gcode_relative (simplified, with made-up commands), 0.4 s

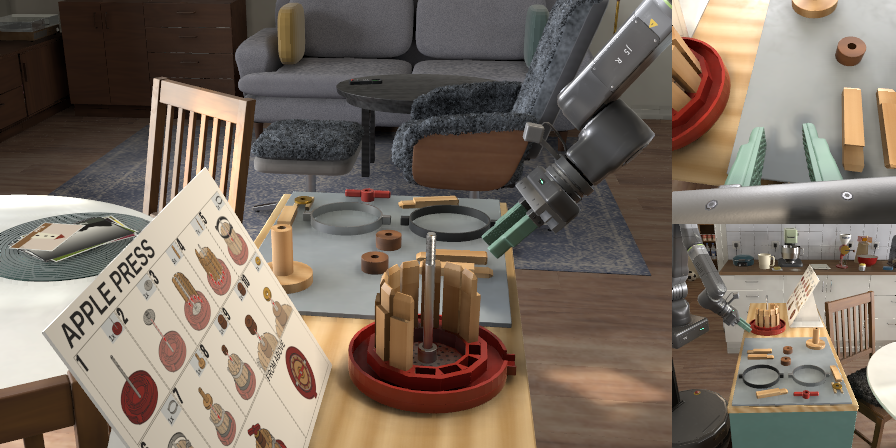R 515 -4 97, 57 45 -69, 63 -78 0, 33. Base. Camera 33 1027 561, 56 -75 -36, -80 -59 -1

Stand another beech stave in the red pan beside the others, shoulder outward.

G91 G1 X30.9 Y-65.2 Z-23.2 A2.6 B-2.3 C-9.6 S32.8
